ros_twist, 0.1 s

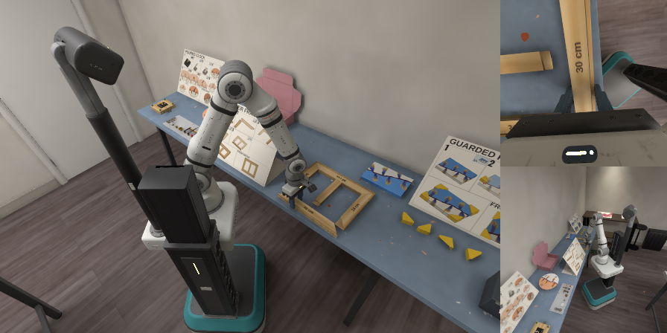R 69 -383 877, -6 -7 -100, -72 69 0, 40. Base. Camera -620 -291 1758, 72 9 -69, 5 -100 -7

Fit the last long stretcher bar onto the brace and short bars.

twist: {linear: {x: 0.000, y: 0.000, z: 0.000}, angular: {x: 0.00, y: 0.00, z: 0.00}}
gripper: {position: 0.025}
cmd_vel: {linear: {x: 0.000, y: 0.000}, angular: {z: 0.00}}
